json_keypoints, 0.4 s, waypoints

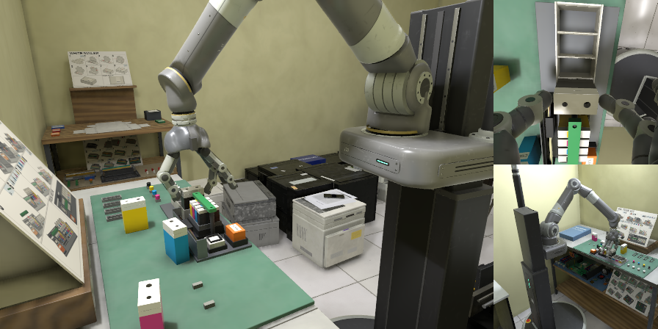R 524 -198 91, -3 -1 -100, -99 -13 3, 63, tips 0 -45 175, 30 106 171, 0 42 178, -30 106 171. Camera 650 628 394, -31 -91 -28, -94 33 -3
{"arm": {"points": [527.6, -196.2, 210.7, 565.0, -192.2, 89.4, 482.4, -203.1, 92.1], "thumb": [0.0, -44.6, 175.5], "index": [30.3, 105.5, 170.9], "middle": [0.0, 42.1, 178.1], "ring": [-30.3, 106.2, 170.6]}}

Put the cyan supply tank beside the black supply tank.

{"arm": {"points": [527.0, -197.0, 216.7, 566.5, -191.8, 95.5, 480.9, -203.4, 98.0], "thumb": [0.0, -45.9, 175.5], "index": [30.3, 123.2, 158.0], "middle": [0.0, 43.9, 178.1], "ring": [-30.3, 124.4, 157.0]}}
